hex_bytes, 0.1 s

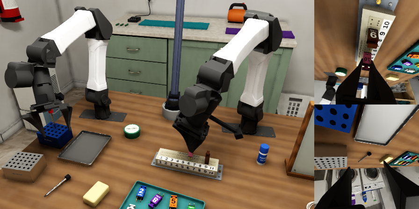R -329 488 653, 23 83 -50, 96 -10 27, 75. L 105 521 603, -40 91 11, -31 -2 -95, 18. Camera 602, -1 52 86, 100 1 0

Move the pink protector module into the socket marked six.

8008008008008008000008097FB81881480B7FBE4A
